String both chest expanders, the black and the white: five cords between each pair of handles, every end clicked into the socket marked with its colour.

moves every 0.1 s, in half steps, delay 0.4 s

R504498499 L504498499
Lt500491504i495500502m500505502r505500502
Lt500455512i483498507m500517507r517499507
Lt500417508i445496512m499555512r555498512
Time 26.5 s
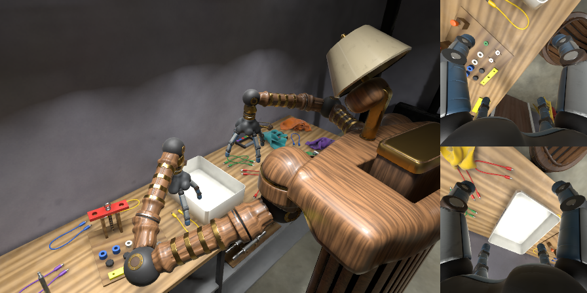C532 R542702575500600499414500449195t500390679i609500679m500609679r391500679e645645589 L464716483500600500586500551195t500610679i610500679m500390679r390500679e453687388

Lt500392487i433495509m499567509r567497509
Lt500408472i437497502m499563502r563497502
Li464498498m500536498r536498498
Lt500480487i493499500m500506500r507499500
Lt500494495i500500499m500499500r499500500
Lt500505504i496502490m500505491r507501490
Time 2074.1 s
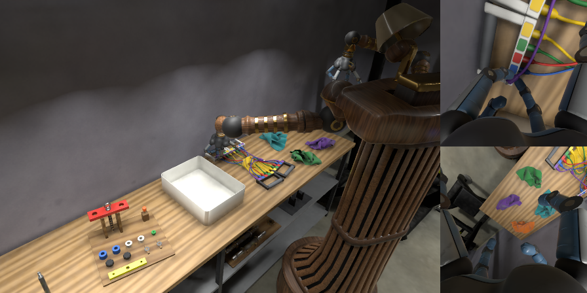C532 R693654696500600500430500572163t500352655i579501679m500535632r420500679e795606681 L510775664497599516595498531163t500649655i512501677m500466632r483499679e524662559

L503508495504500501500
hold
L502508498
hold
hold
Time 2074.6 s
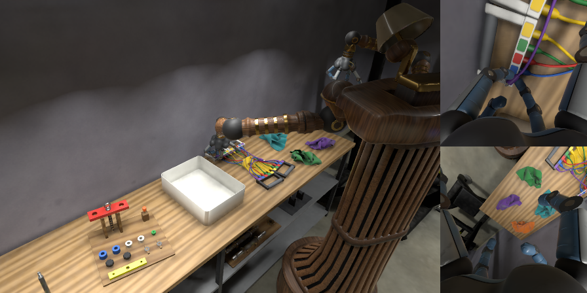C532 R694654695500600500430500572163t500352655i579501679m500535632r420500679e795606681 L510776665496598520595498531163t500649655i512501677m500466632r483500678e524663556

L504502497
L504498497
L502492498
L502488498
hold
hold
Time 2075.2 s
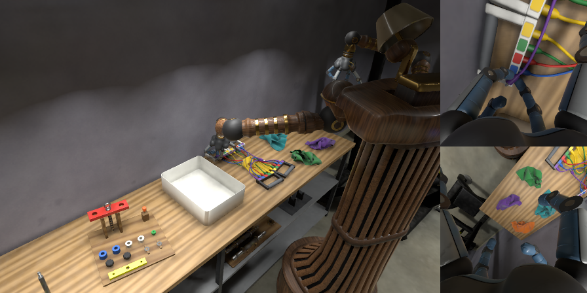C532 R693654696500600500430500572163t500352655i579501679m500535632r420500679e795606681 L510776664495598520595498531163t500649655i512501677m500466632r483500679e524663555

hold
hold
hold
hold
hold
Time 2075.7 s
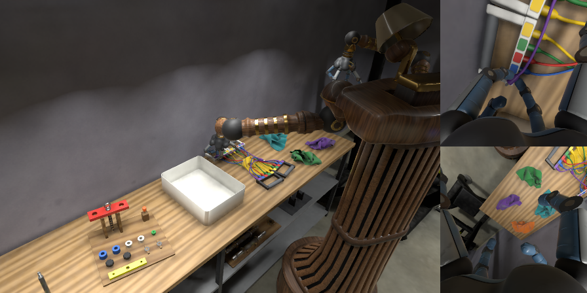C532 R693654695500600500430500572163t500352655i579501679m500535632r420500679e795606681 L510775664496598520595498531163t500649655i512500677m500466632r483500679e524663555

Li484500490r517500490
hold
hold
Li484499490
Lr516501491
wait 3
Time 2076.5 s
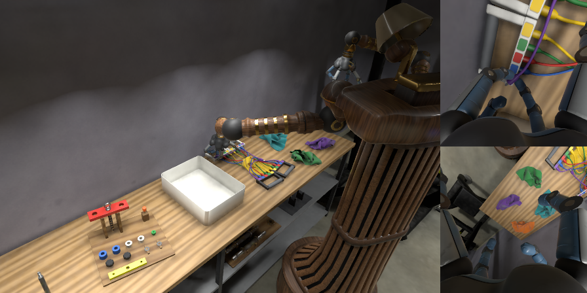C532 R693654696500600500430500572163t500352655i579501679m500535632r420500679e795606681 L510775664496598520595498531163t500649655i512501676m500466632r483500678e524663555

hold
L505496495500510500500
L509496491500520500500e499494504
L510496486500528500500
L510496484498534500500
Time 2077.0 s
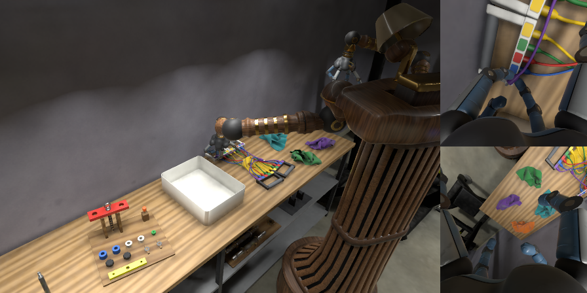C532 R693654696500600500430500572163t500352655i579501679m500535632r420500679e795606681 L510775664496598520595498531163t500649655i512501676m500466632r483500679e524663555

L510496484498536500500
L510494484498536500500
L512496484498536500500e499494504
L512496484498536502500
L512496486498536500500
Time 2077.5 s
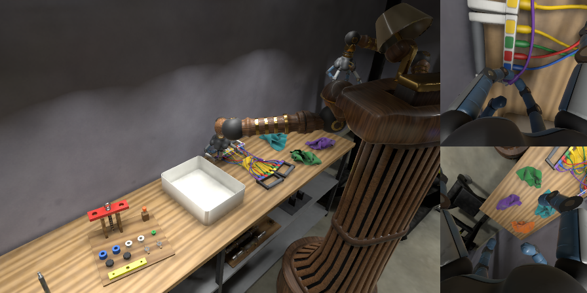C532 R693654695500600500430500572163t500352655i579501679m500535632r420500679e795606681 L512775662500598520600498507163t500649655i512501676m500466632r483500679e523661553

L514496484496536501500
L512496484496536501500
L512496486498536500500
L512496486498536500500e499496510
L512500484498534500500
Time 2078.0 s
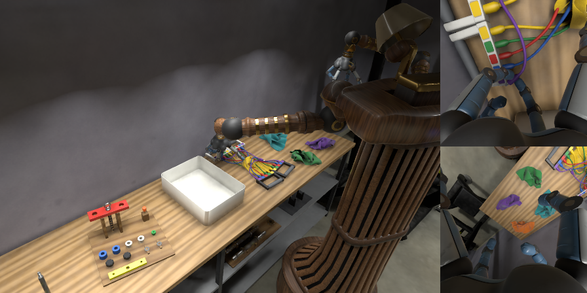C532 R693654696500600500430500572163t500352655i579501679m500535632r420500679e795606681 L515774657506598517596499472163t500649655i512500676m500466632r483500679e523660551

L508510489498526500500
L507524493498518500500
L505526495
L504522497
L502510498
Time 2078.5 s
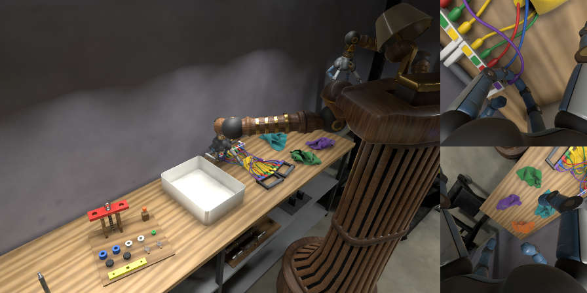C532 R693654696500600500430500572163t500352655i579501679m500535632r420500679e795606681 L518775653510599512581499441163t500649655i512500676m500466632r483500679e523659551

hold
hold
hold
L502498500
hold
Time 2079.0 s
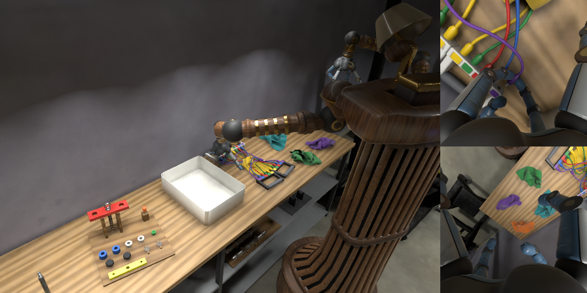C532 R693654696500600500430500572163t500352655i579501679m500535632r420500679e795606681 L518780653511599511578498437163t500649655i512500676m500466632r483500679e524663552

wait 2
L500498500500508502500
L496498503500514502500
L493500507502518502500e501502518
L489500508502520502500
L489500508500514500500
L493500507
